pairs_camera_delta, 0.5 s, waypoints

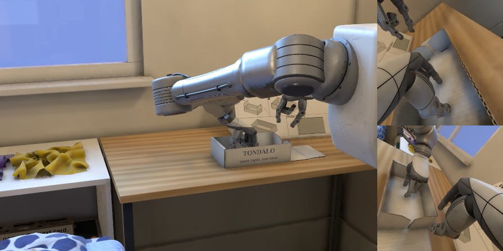R 357 -15 1623, -26 91 32, -93 -33 17, 20, tips 14 25 134, 17 76 136, 7 47 80, -11 44 71. L 199 104 1577, 2 96 27, -92 12 -37, 32, tips 13 -14 133, 17 -77 134, 7 -47 79, -11 -44 70. Base. Camera 1305, -1 -96 -27

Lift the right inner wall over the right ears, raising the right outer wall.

R: position x=+76 y=+1 z=-7 rotation rx=-13.0 ry=+17.1 rz=-1.8 grip=+3 thumb thumb_x=+0 thumb_y=-2 thumb_z=+0 index index_x=+0 index_y=+2 index_z=+0 middle middle_x=+0 middle_y=+0 middle_z=+0 ring ring_x=+0 ring_y=+0 ring_z=+0 | L: position x=+0 y=+16 z=+3 rotation rx=+0.1 ry=+0.6 rz=-0.8 grip=+4 thumb thumb_x=+0 thumb_y=-1 thumb_z=+0 index index_x=-1 index_y=-11 index_z=+1 middle middle_x=+0 middle_y=+0 middle_z=+0 ring ring_x=+0 ring_y=+0 ring_z=+0 | base forward=+0 left=+0 turn_left=+0.0
